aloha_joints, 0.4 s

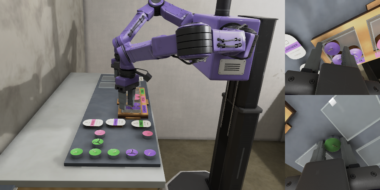R joints 122 40 35 106 -55 -63 8, 484 -233 35, 0 0 -100, 84 -54 0, 35. L joints 99 45 68 111 -63 -87 50, 459 153 57, 0 0 -100, -64 -76 0, 45. Torso joints 738. Base. Camera 493 1081 454, -10 -93 -36, -100 9 4
[1.734, 0.782, 1.192, 1.930, -1.107, -1.524, 0.869, 0.47, 2.123, 0.704, 0.616, 1.855, -0.968, -1.098, 0.143, 0.38, 0.738, 0.000, 0.000, 0.000]

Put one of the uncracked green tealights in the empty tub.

[1.763, 0.787, 1.196, 1.940, -1.071, -1.547, 0.875, 0.45, 2.155, 0.711, 0.617, 1.867, -0.941, -1.125, 0.144, 0.35, 0.738, 0.000, 0.000, 0.000]
